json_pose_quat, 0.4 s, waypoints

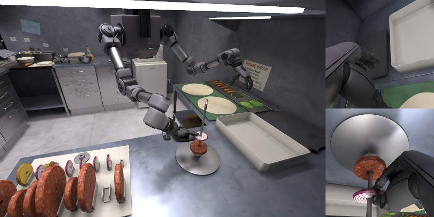R 693 -134 137, 56 83 -8, -32 13 -94, 0, tips 15 37 124, 21 53 125, 5 45 62, -12 43 56, -28 40 51. L 592 424 207, 0 0 -100, -100 0 0, 96, tips 15 12 123, 26 -105 124, 5 -106 125, -16 -106 122, -40 -102 103. Base. Camera 1020 -592 590, -67 55 -50, 63 78 1
{"right": {"position": [0.693, -0.134, 0.137], "rotation": [0.675, -0.654, 0.332, -0.082], "gripper": 0.000, "thumb": [0.015, 0.037, 0.124], "index": [0.021, 0.053, 0.125], "middle": [0.005, 0.045, 0.062], "ring": [-0.012, 0.043, 0.056], "little": [-0.028, 0.040, 0.051]}, "left": {"position": [0.592, 0.424, 0.207], "rotation": [0.000, -0.707, 0.707, 0.000], "gripper": 0.096, "thumb": [0.015, 0.012, 0.123], "index": [0.026, -0.105, 0.124], "middle": [0.005, -0.106, 0.125], "ring": [-0.016, -0.106, 0.122], "little": [-0.040, -0.102, 0.103]}, "base": [0.000, 0.000, 0.000]}

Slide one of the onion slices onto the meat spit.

{"right": {"position": [0.694, -0.134, 0.109], "rotation": [0.596, -0.712, 0.364, -0.074], "thumb": [0.015, 0.039, 0.124], "index": [0.021, 0.052, 0.124]}}
